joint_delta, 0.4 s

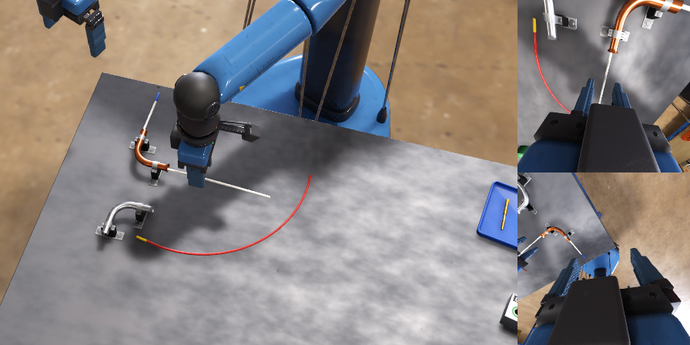R joints -5 26 88 0 -114 5, 575 -169 223, 0 0 -100, 0 -100 0, 94. L joints -12 29 53 0 -82 -55, 586 106 56, -1 0 -100, -93 -38 0, 36. Torso joints 845. Base. Camera 1212 608 1368, -45 -27 -85, -58 81 4

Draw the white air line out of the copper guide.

L500512441498552501464 B500500500
